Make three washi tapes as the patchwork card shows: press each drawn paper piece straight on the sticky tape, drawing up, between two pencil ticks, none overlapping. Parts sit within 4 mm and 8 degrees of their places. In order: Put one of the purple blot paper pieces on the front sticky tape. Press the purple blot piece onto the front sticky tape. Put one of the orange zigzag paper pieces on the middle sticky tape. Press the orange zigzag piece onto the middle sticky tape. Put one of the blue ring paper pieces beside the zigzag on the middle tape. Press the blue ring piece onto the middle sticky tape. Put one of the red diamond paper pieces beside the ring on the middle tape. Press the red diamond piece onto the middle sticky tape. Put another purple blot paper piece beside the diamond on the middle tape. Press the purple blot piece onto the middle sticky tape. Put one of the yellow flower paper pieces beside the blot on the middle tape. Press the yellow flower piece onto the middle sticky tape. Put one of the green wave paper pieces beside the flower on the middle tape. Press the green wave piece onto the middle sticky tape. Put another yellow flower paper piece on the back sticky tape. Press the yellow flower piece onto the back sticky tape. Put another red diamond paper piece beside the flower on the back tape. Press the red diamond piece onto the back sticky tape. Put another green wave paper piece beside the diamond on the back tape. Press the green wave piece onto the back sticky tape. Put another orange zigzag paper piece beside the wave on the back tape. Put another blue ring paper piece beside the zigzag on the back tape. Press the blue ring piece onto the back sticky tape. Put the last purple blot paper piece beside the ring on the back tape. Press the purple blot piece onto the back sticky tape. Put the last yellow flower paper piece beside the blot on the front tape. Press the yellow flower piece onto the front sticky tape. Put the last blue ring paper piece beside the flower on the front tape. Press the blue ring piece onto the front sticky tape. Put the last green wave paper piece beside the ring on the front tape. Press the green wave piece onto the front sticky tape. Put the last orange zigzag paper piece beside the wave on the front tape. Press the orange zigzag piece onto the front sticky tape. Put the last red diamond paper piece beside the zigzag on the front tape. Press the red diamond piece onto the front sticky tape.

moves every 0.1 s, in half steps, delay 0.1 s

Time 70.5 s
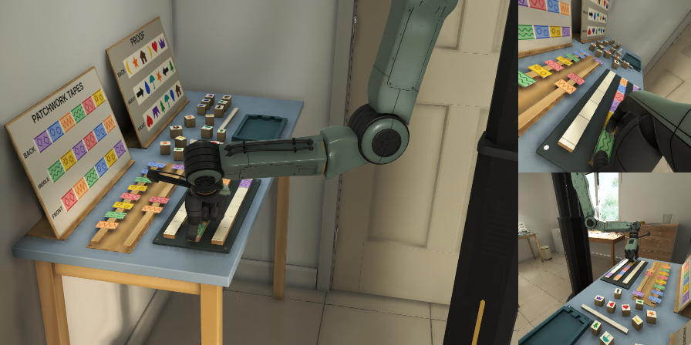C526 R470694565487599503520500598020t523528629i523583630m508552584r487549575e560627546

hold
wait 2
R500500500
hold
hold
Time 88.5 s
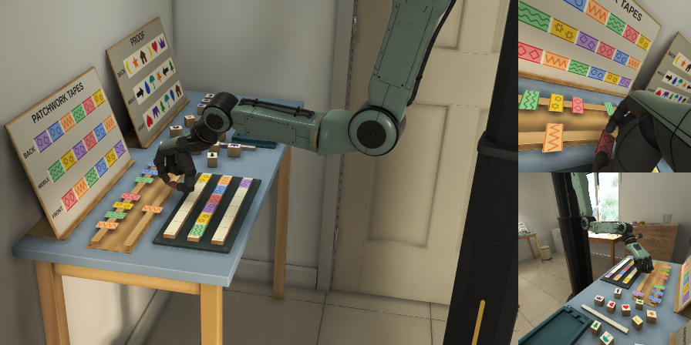C526 R453689608491600498432495573021t522528628i523583631m508552584r487550575e562627556

R535502520496562507500
R536504519496562507500
R537506520496566507500
R537508520495568508500
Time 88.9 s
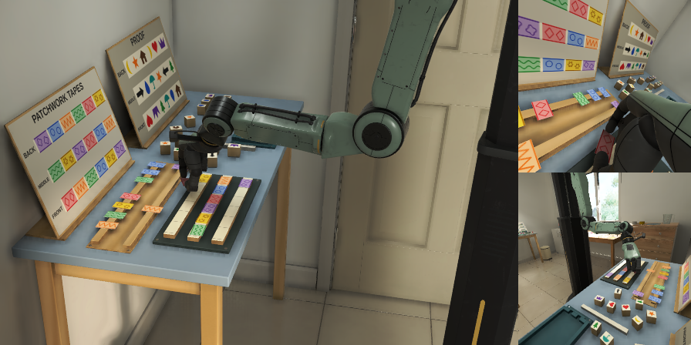C526 R461689612483599500477496597021t522528628i523583631m508552584r487550575e563628554

R530512517496556507500
R521516511496538502500
R511510505497520501500
hold
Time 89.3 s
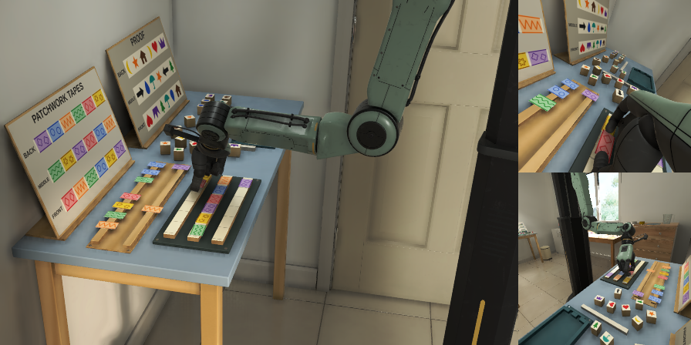C526 R468692616478598505518499598021t522528628i523583631m508552584r487550575e560627555

R500500500
hold
R498502499501500498500
R494508501499500494500
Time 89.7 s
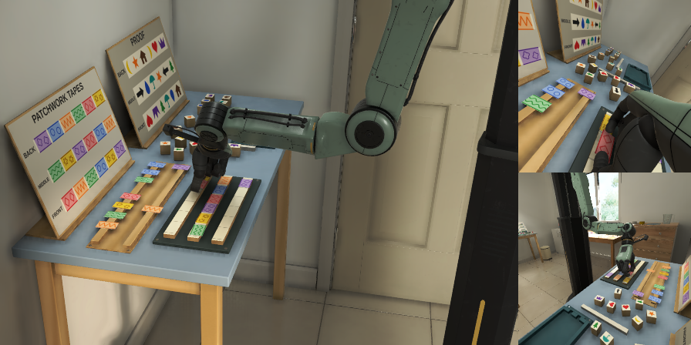C526 R468692616479598505521500598021t522528628i523583631m508552584r487550575e559627555

R491512503498500489500
R492510502
R496508499
hold
